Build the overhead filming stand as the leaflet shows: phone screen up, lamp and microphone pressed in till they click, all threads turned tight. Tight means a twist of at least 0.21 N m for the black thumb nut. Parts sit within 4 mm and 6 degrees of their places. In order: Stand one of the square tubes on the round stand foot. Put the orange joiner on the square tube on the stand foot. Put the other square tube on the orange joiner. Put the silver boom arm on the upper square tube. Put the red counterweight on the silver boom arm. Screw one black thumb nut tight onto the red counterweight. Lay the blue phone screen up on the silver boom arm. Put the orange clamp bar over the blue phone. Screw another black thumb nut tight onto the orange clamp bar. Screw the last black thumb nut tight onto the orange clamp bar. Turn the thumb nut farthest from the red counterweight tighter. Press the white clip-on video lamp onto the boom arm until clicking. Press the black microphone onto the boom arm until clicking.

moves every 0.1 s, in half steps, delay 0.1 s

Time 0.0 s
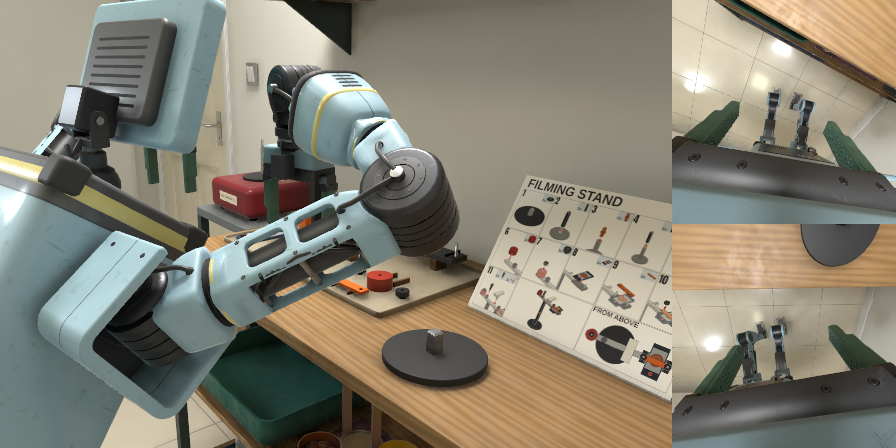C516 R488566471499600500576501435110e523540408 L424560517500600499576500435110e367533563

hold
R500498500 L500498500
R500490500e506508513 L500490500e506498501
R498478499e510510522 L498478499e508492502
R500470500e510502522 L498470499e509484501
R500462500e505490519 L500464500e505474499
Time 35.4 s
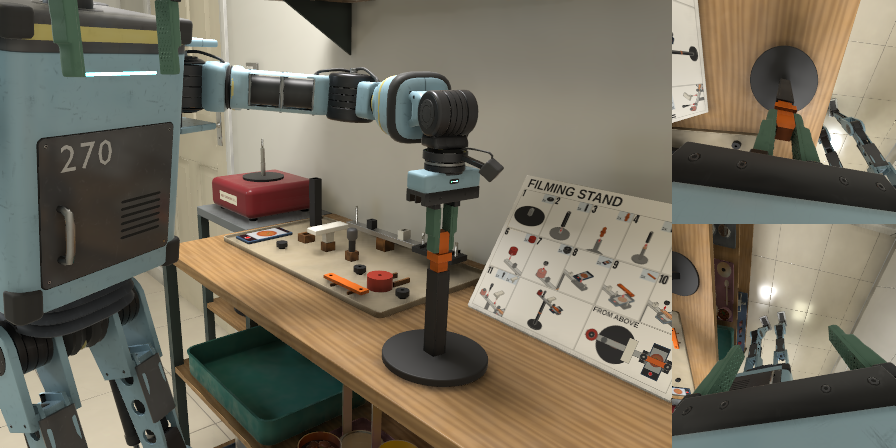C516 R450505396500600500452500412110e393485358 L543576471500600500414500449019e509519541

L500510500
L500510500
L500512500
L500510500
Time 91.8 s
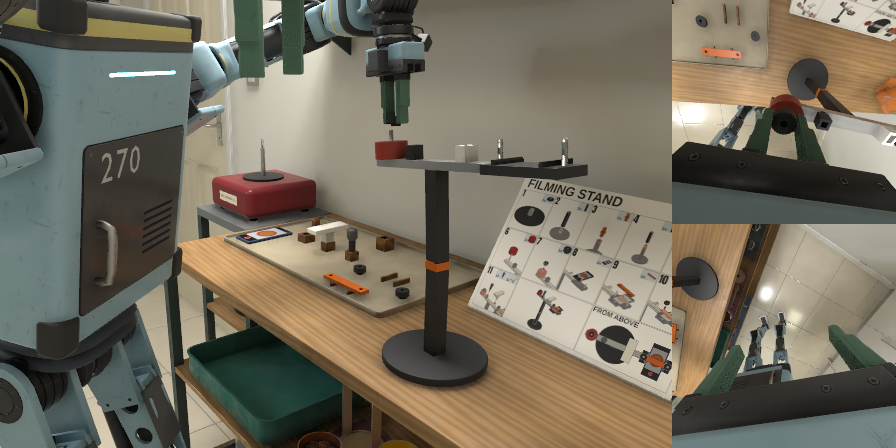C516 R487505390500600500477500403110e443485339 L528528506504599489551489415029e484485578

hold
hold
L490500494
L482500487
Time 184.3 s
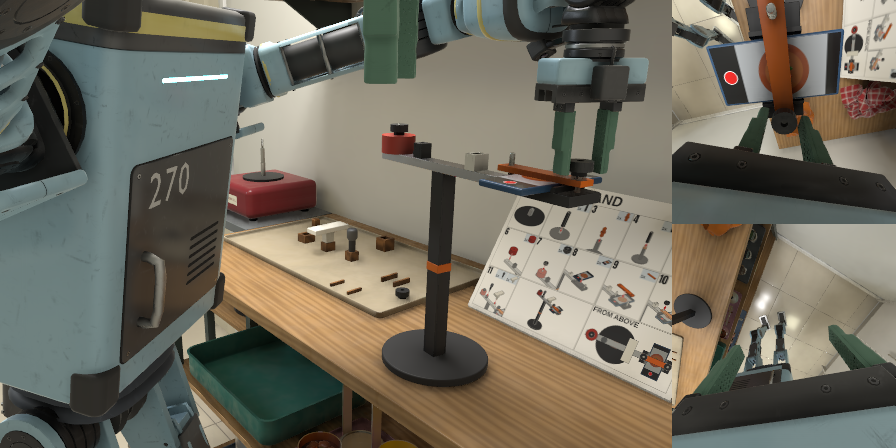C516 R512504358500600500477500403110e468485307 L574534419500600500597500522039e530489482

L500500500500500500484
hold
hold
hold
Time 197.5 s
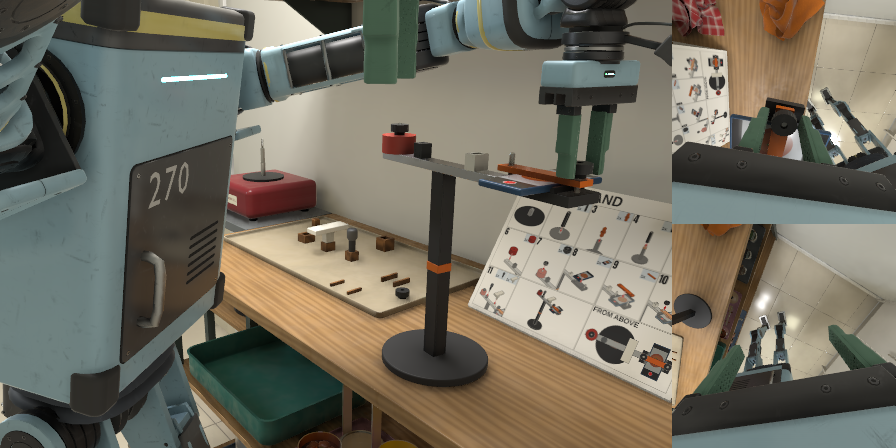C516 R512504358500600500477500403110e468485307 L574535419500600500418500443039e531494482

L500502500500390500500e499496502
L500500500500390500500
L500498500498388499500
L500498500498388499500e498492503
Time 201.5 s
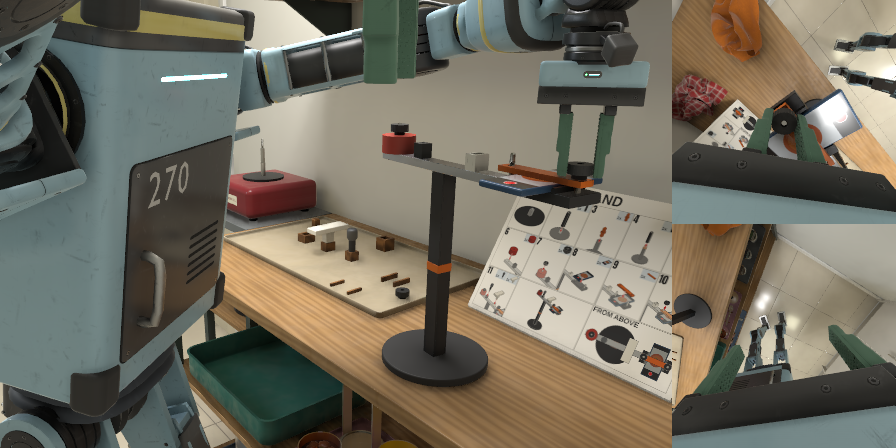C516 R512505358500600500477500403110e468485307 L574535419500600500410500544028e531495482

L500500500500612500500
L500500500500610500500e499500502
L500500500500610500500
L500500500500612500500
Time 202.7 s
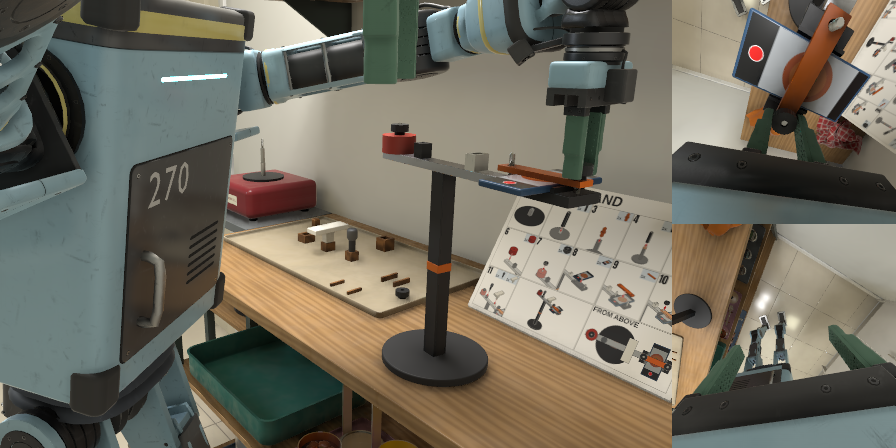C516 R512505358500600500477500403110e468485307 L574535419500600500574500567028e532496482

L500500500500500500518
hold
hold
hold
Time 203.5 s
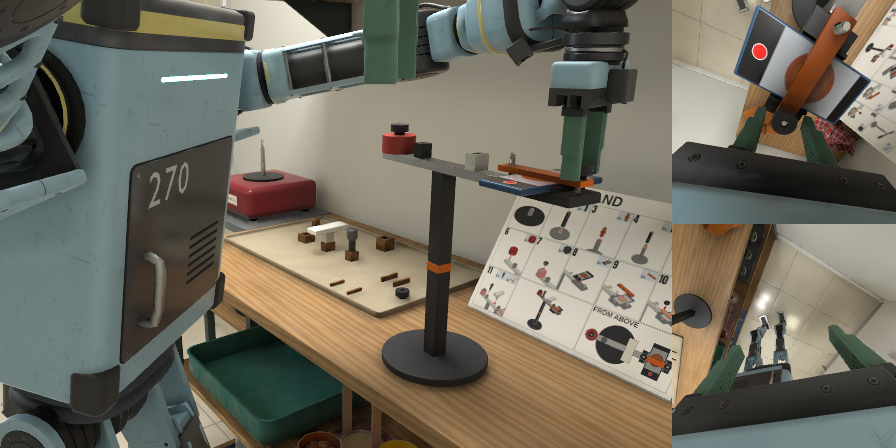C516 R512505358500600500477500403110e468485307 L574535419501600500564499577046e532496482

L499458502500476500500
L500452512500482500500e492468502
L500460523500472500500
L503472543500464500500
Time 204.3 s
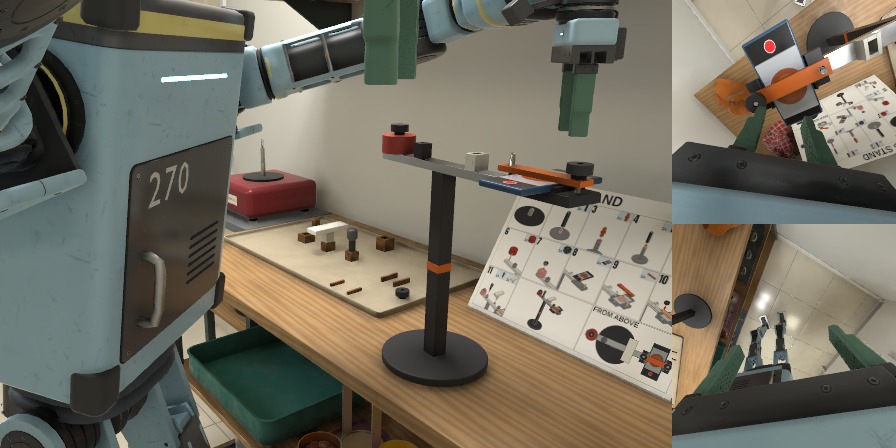C516 R512505358500600501477501403110e468485307 L575523432500600500511500599046e531491492

L499526601500464500500e488500601
L496536602500466500500e485516598
L496540599500468500500e481524593
L493546595500468500500e477528588
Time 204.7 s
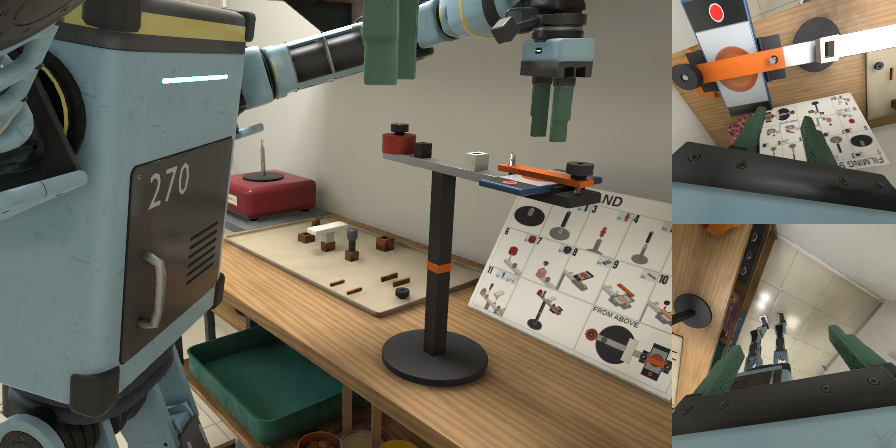C516 R512504358500600501477501403110e468485307 L575529453501600500485500599046e529492514

L492552594500468500500e473530583
L488554592500470500500e467528580
L486560589499470502500
L485566586499470502500
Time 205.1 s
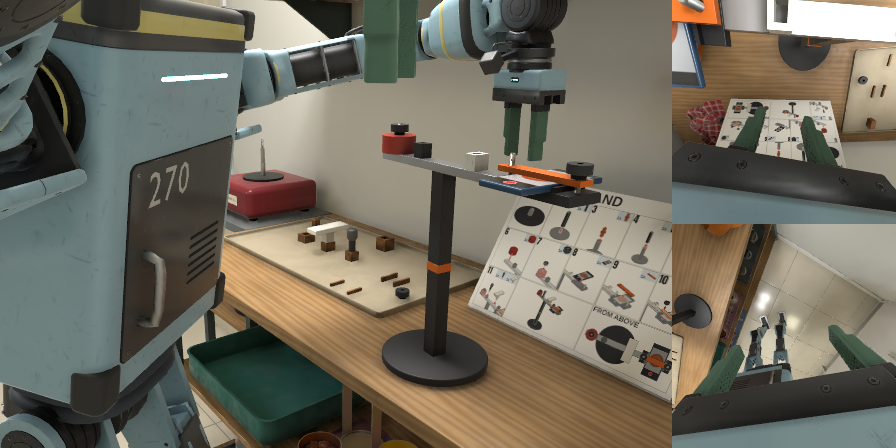C516 R512504358500600501477501403110e468485307 L573541476501600500459500591046e521500536

L482564582500470500500
L479568580502470501500
L476572578502472501500
L473574575500472500500
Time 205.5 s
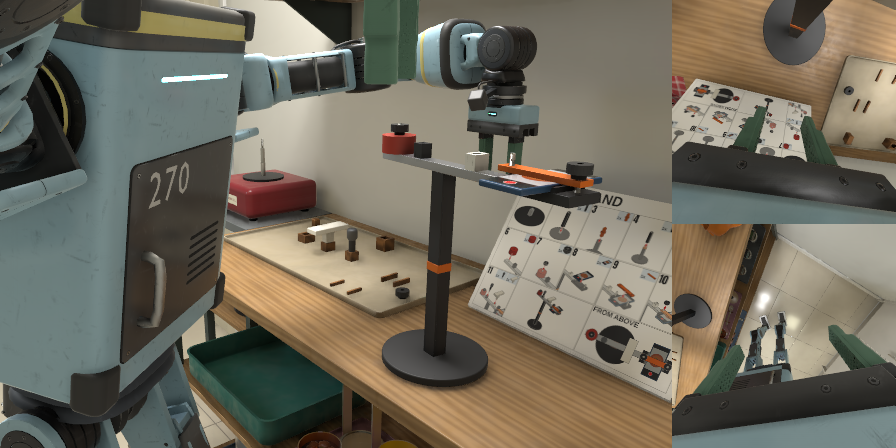C516 R512505358500600501477501403110e468485307 L570554492500600500442500581046e515505547

L471576571500470500500
L468576567500470500500e451518545
L465578565500470500500
L461578563500470500500
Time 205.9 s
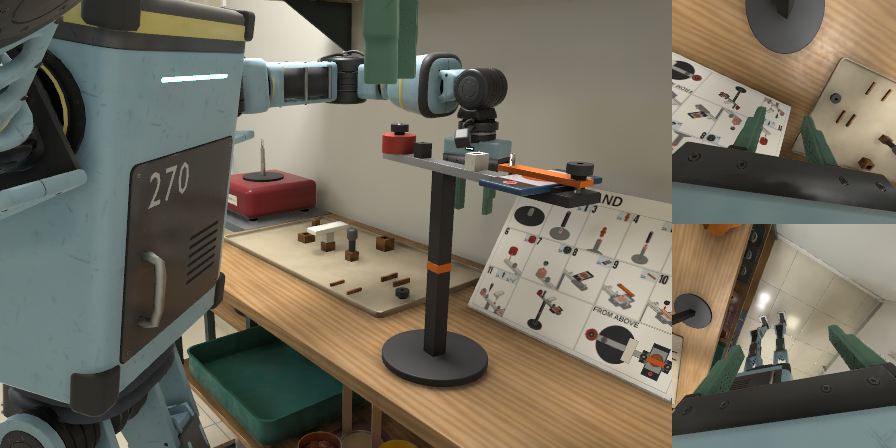C516 R512505358500600501477501403110e468485307 L564570507500600500426500567046e504511558

L459580562500470500500
L459580559500470500500
L455580557500468500500
L452578555500468500500
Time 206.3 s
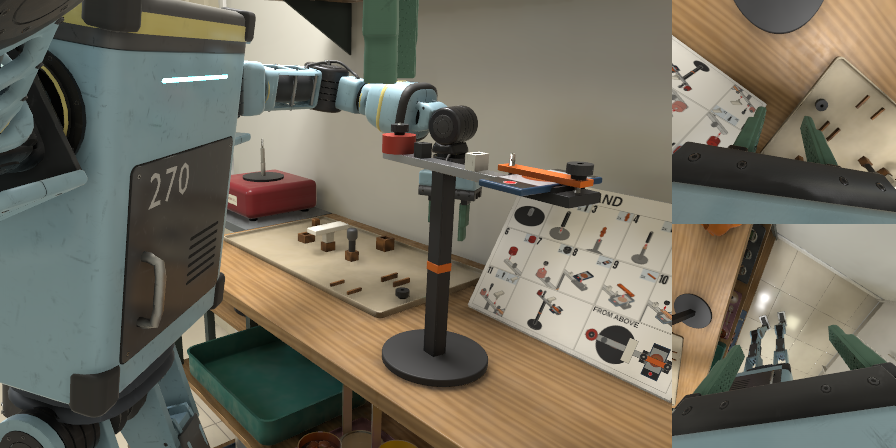C516 R512504358500600500477501403110e468485307 L554590522500600500411500545046e491516567

L453576554501468498500
L452574551501470498500
L454568547500472500500
L461556540500476500500
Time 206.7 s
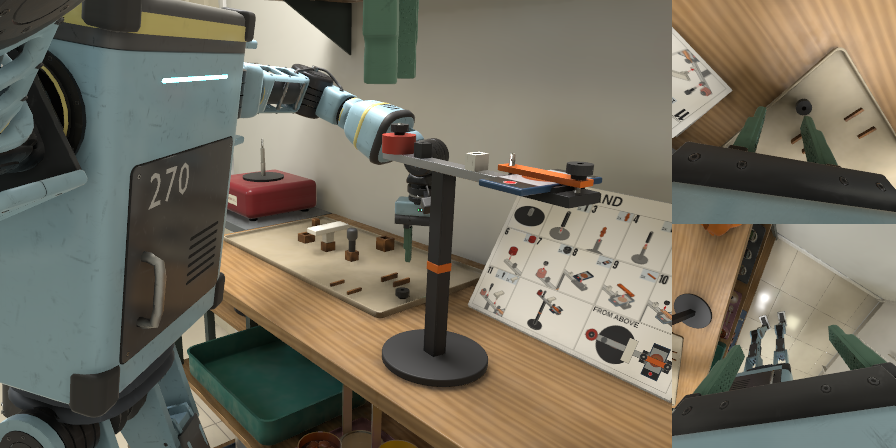C516 R512505358500600501477501403110e468485307 L545604532501600500403500526046e484518570

L470544531500482500500
L482526519500490500500
L493508508500496500500
L500500500
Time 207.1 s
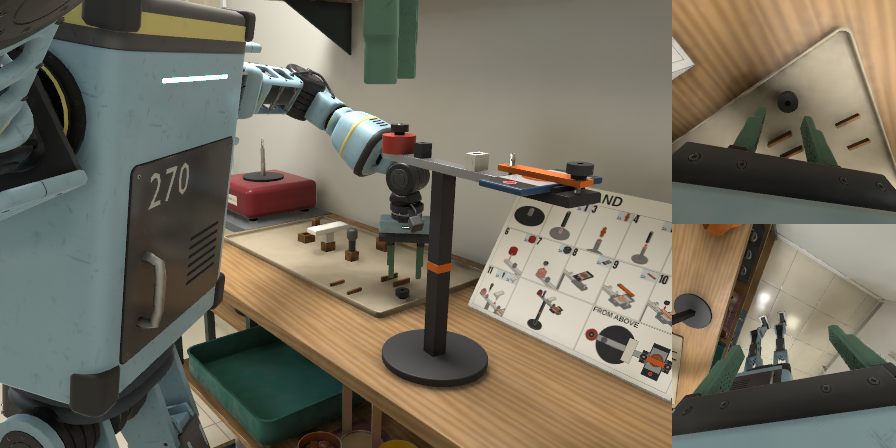C516 R512505358500600500477500403110e468485307 L538614539500600500401500512046e480518572

hold
L499502497
L498514487
L496528479
L497532485
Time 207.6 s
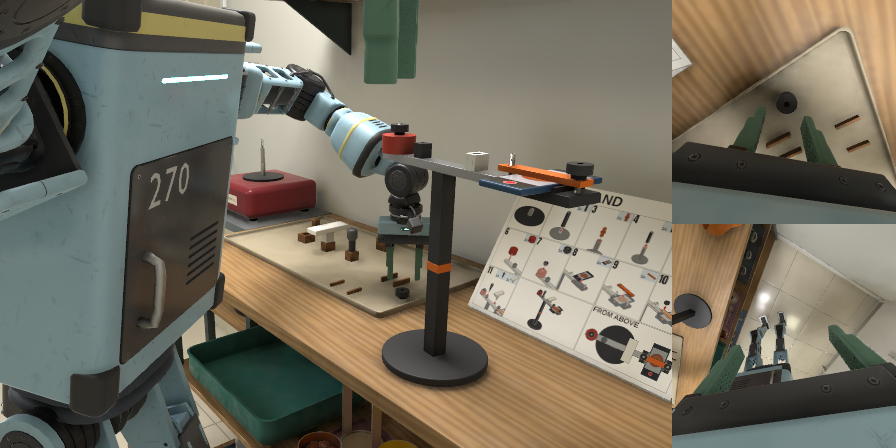C516 R512504358500600500477500403110e468485307 L538615538500600500401500512046e481518571

L499528495
L500526500
L500526500
L500516500
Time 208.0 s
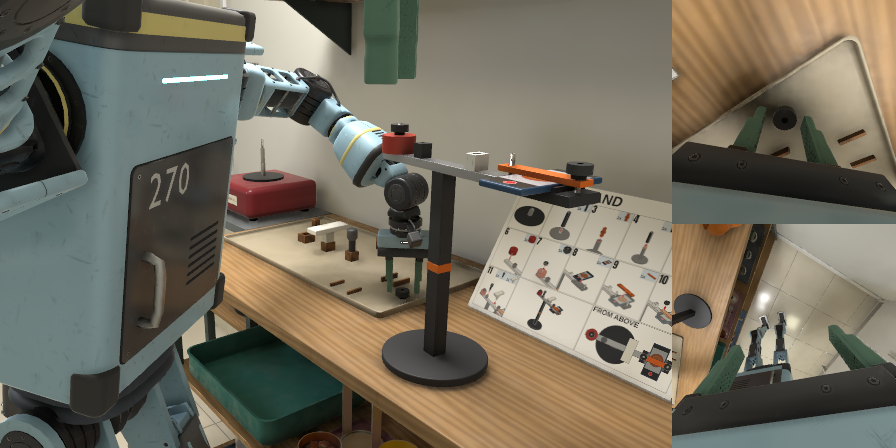C516 R512505358500600500477500403110e468485307 L538622536500600500401500512046e484521570

hold
L500500500498500499500
hold
hold
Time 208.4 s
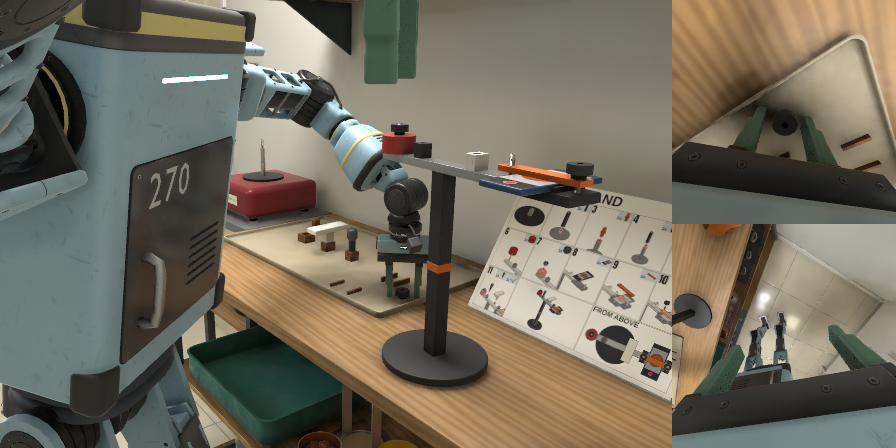C516 R512505358500600500477500403110e468485307 L538624536500600500401500512046e485521569

L500500500500500500460
L500500500500500500460
L500500500500500500462
hold
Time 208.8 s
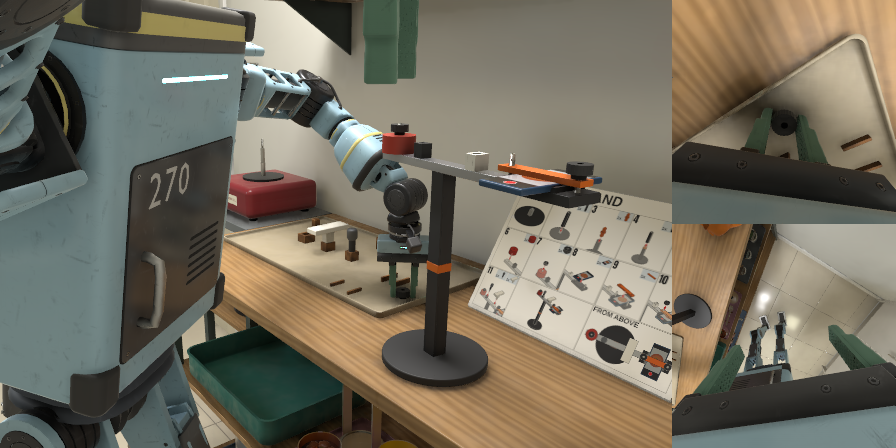C516 R512505358500600500477500403110e468485307 L538624536501600499401501512029e485521569

L500496500
L500476500
L501454498500496500500
L508440491500488500500
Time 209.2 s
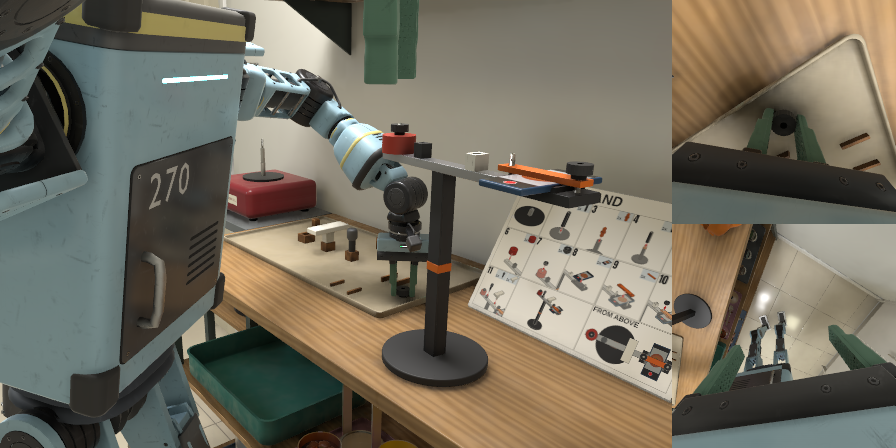C516 R512505358500600500477500403110e468485307 L538620536501600499401501512028e483520571

L515432478500478500500
L528428460502474501500
L540426447502472501500e530492488
L547426435500472500500e547490479
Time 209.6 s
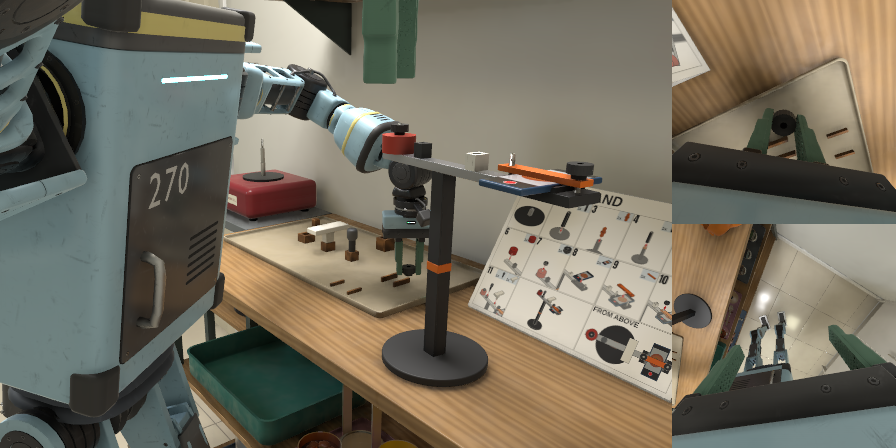C516 R512504359500600500477500403110e468485307 L541607532501600500400501498028e482518571

L549428431500474500500
L547432430500476500500
L548430429500478500500
L548430429500478500500
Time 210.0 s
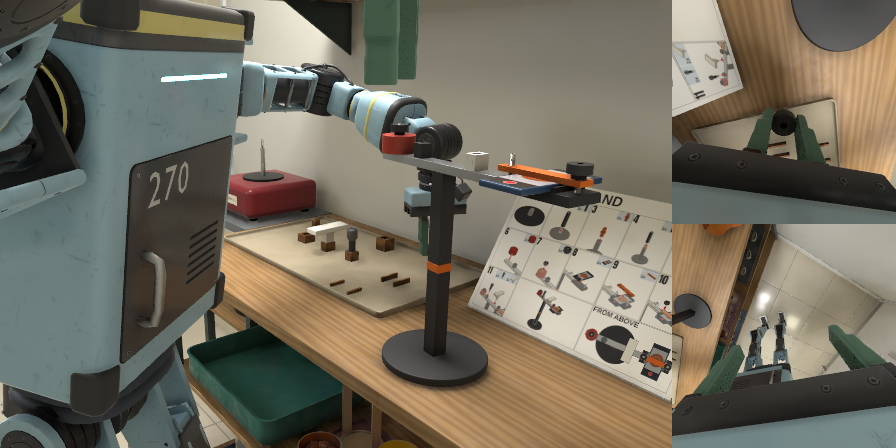C516 R512505358500600500477500403110e468485307 L551592517501600500402501479028e493516566

L547430428500478500500
L542428427500480500500
L539426428500480500500e556474451
L538426430500480500500e553470448
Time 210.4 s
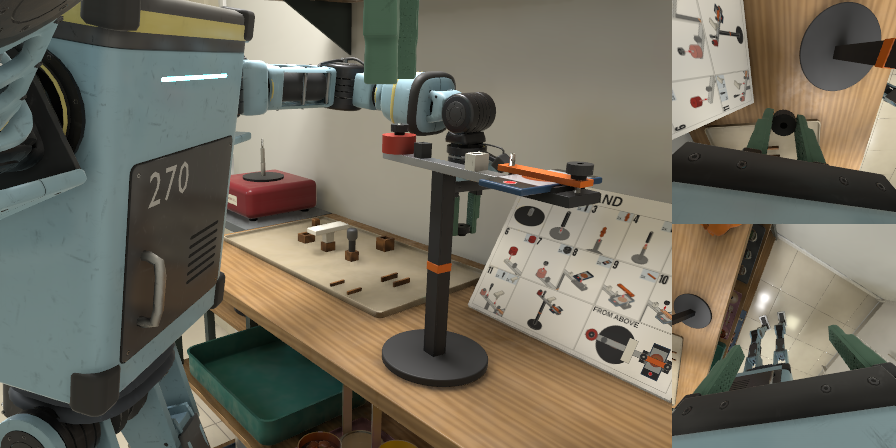C516 R512505358500600500477500403110e468485307 L562574500500600501408501462028e509512554

L537424429500480500500e551470444
L532422428500478500500e546468441
L528422428500478500500
L523420428498478499500
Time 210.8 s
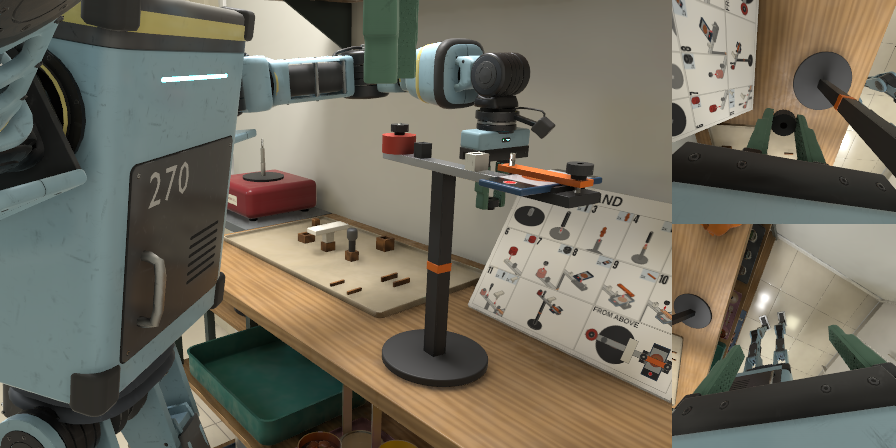C516 R512505358500600500477500403110e468485307 L568560486500600501414500449028e517507544

L518422425500478500500
L512420424500476500500
L506420422500476500500
L498426420500474500500e521454431
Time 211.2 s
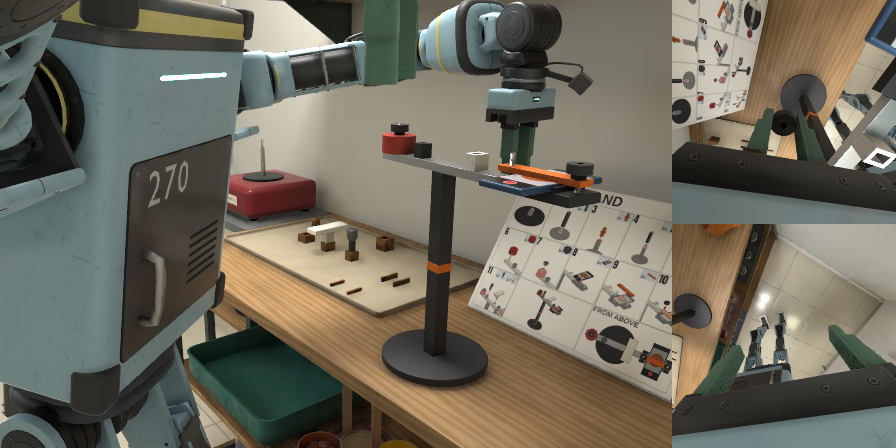C516 R512505358500600500477500403110e468485307 L572542470500600501424500435028e525499530

L489434415500472500500e517454431
L478452414500472500500
L470470416500472500500
L469490426498476499500
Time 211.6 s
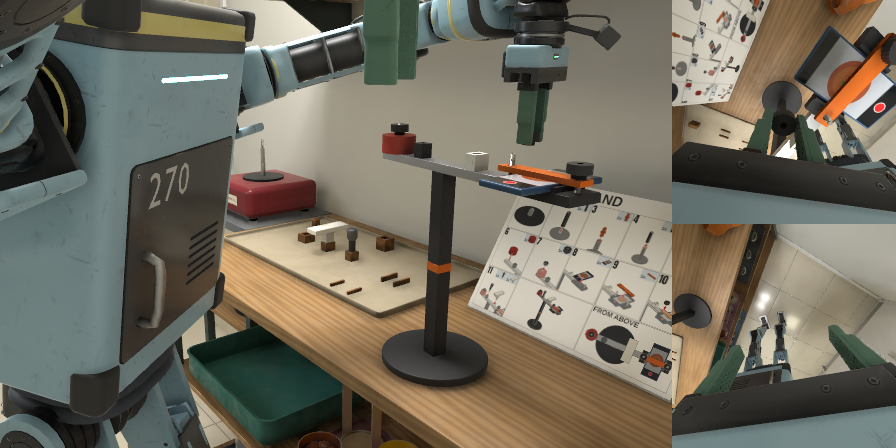C516 R512505358500600500477500403110e468485307 L569529452499600501439501421028e528491515

L470506441498482499500
L481508468500490500500
L494504490
L500500500
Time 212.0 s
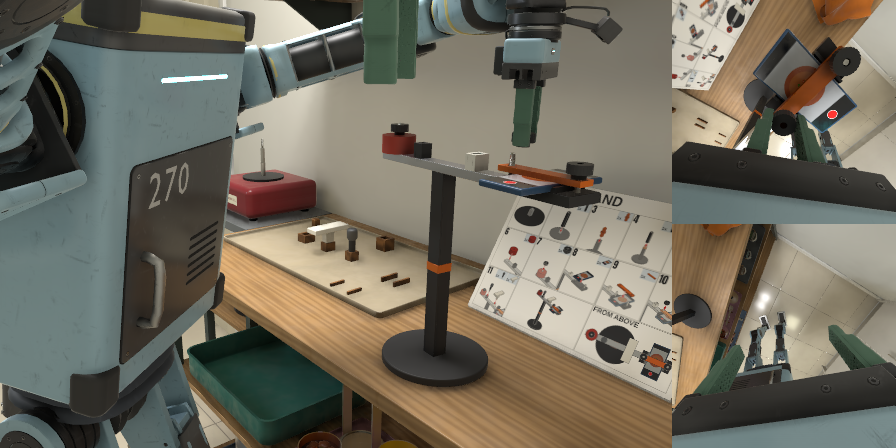C516 R512505358500600500477500403110e468485307 L563528440499600501450501413028e530490507

hold
L499500502
L494502506
L488504509497500501500
L488506509
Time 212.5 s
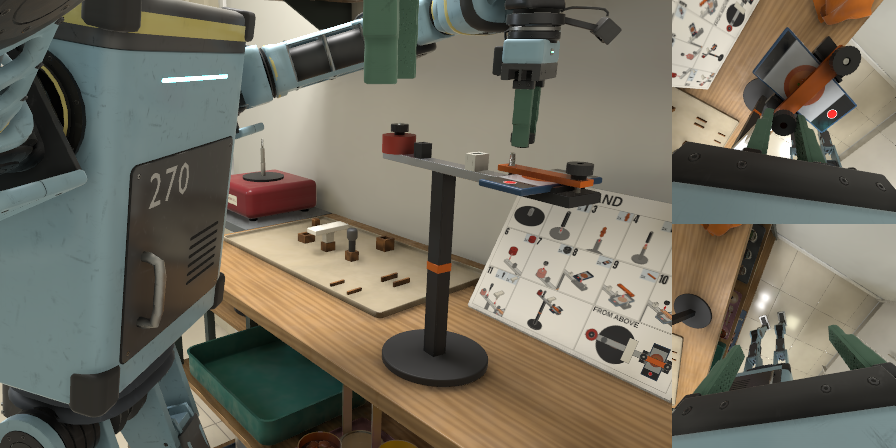C516 R512505358500600500477500403110e468485307 L563528440499600501450501413028e530490508

L493508508
hold
hold
hold
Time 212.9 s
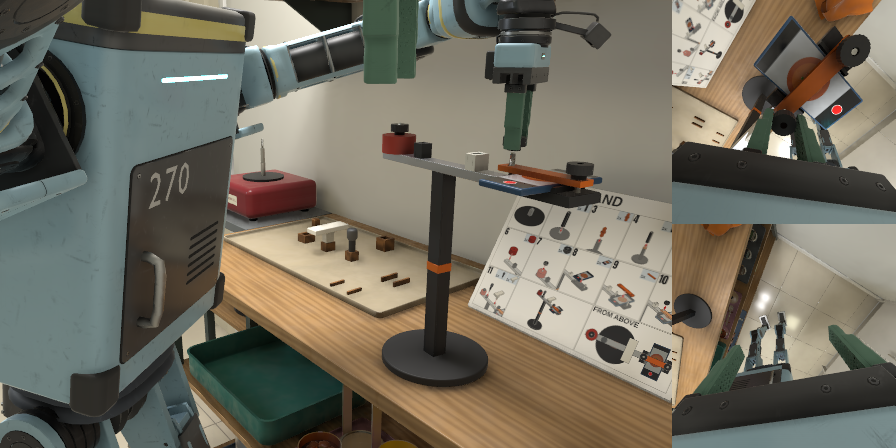C516 R512505359500600500477500403110e468485307 L561530442499600500450499413028e530491511

hold
L500502500
L498504499
L498506499500502500500
L500508500
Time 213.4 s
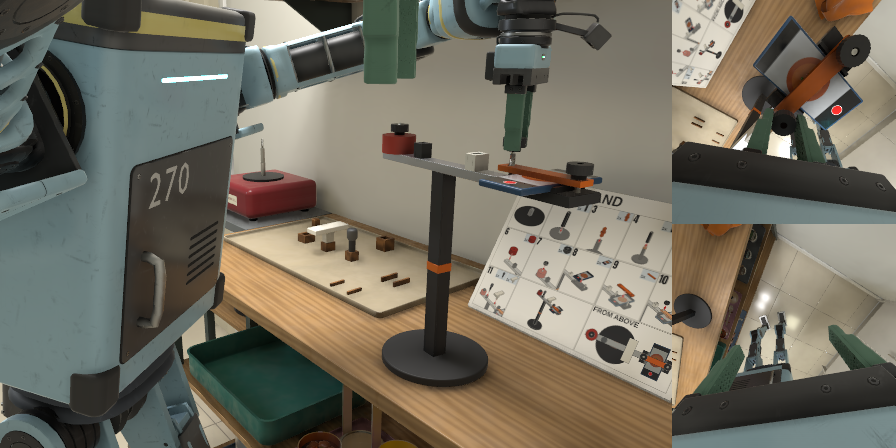C516 R512505358500600500477500403110e468485307 L561530442499600500450499413028e530491511

L500510500
L500510500
L500510500e499498502
L500510500
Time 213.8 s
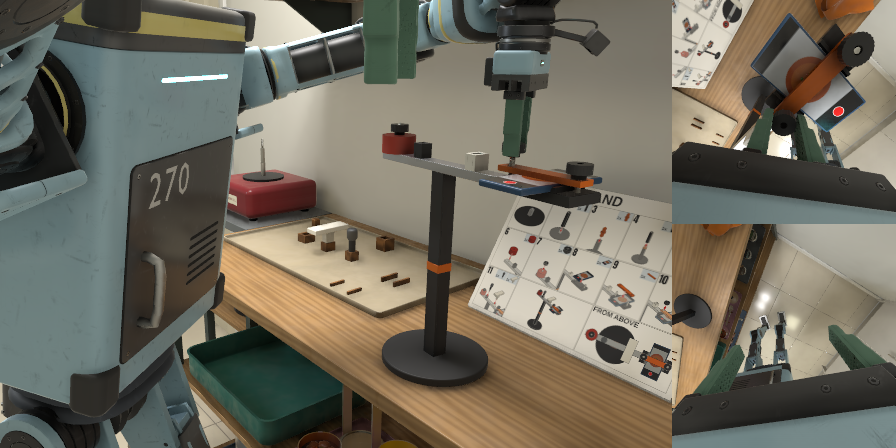C516 R512505358500600500477500403110e468485307 L561532442499600500450499414028e530492511

L500508500
L500508500
L500508500
L500500500
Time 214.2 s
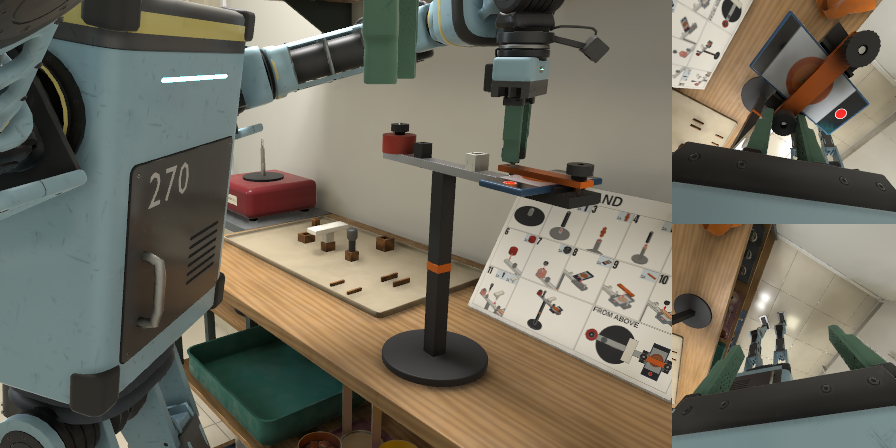C516 R512505358500600500477500403110e468485307 L561534442499600500450500414028e530492511

hold
hold
hold
hold
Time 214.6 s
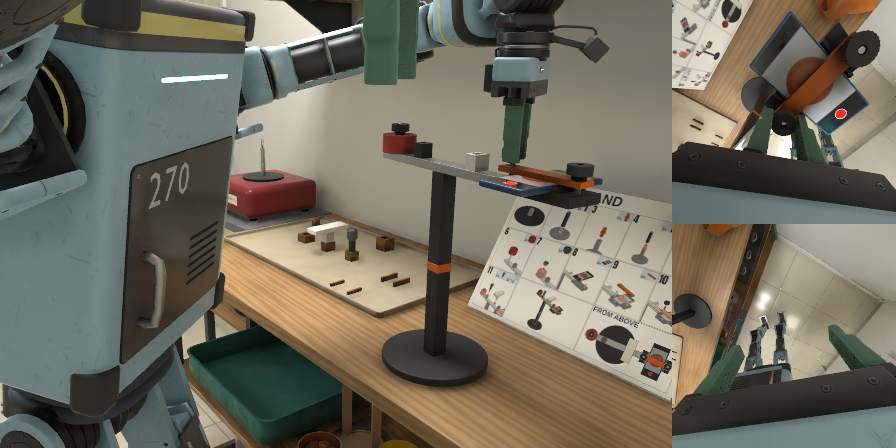C516 R512505358500600500477500403110e468485307 L561534442499600500450499414028e530492511

hold
L500500500501544503505
L500500500501588503500
L500500500499606502500
L499500502499608502500e502506501
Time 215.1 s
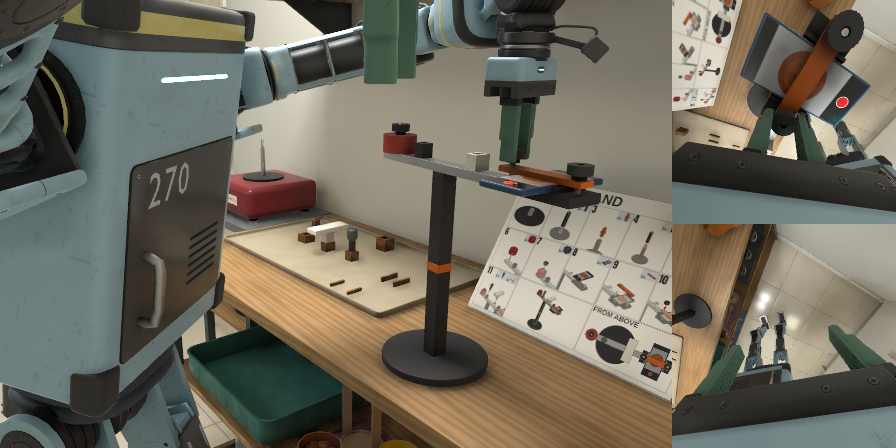C516 R512505358500600500477500403110e468485307 L561534442499600500425499434028e530493511

L499500502499608502500
L500500500499608502500
L500500500499608502500e501506498
L500500500499608502500
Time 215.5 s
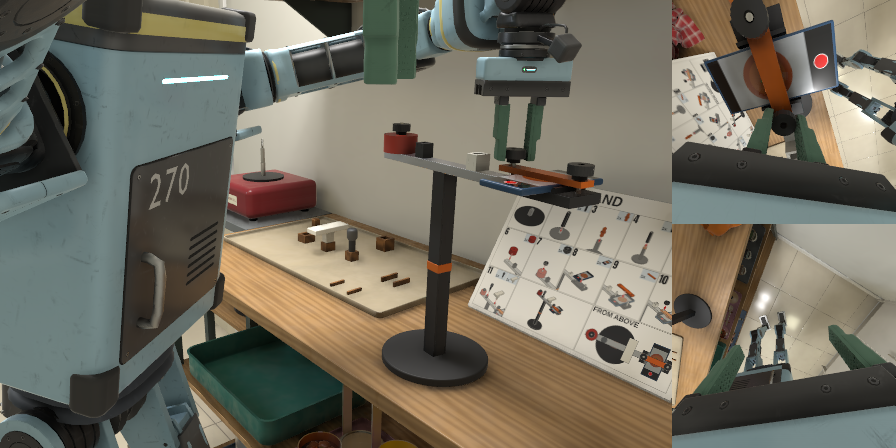C516 R512505358500600500477500403110e468486307 L561534442498600500400498508028e531496511

L500500500500608500500
L500500500500608500500
L500500500499608502500e500504500
L500500500499608502500e496486502
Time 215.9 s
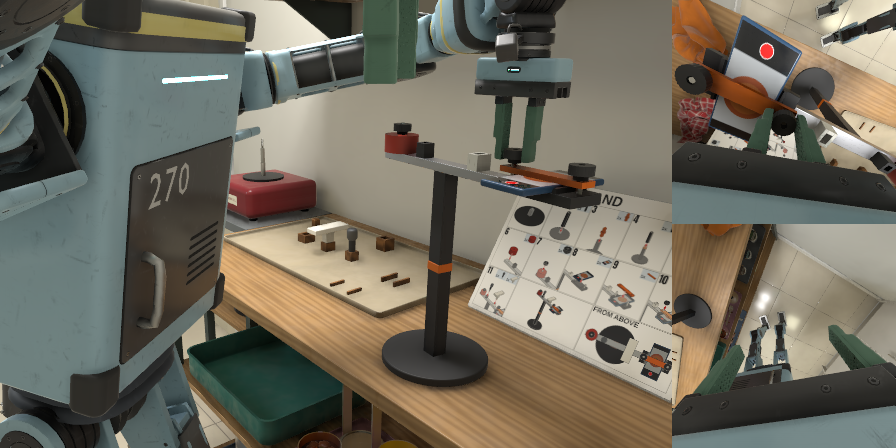C516 R512505358500600500477500403110e468485307 L561534442498600500436499577028e531498511

L500498500500608500500
L500498500500608500500e497494501
L500498500499608502500
L500498500499606502500
